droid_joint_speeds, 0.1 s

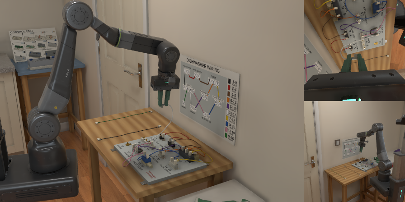R joints -8 29 77 10 76 -90, 546 44 216, -6 17 -98, -99 -10 4, 17. Torso joints 462. Base. Camera 215 -1306 723, 19 92 -34, 98 -21 -1

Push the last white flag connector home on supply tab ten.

[0.39, 0.36, 0.30, 0.91, -0.24, -1.26, 1.00, 0.000, 0.000, 0.000, 0.00]
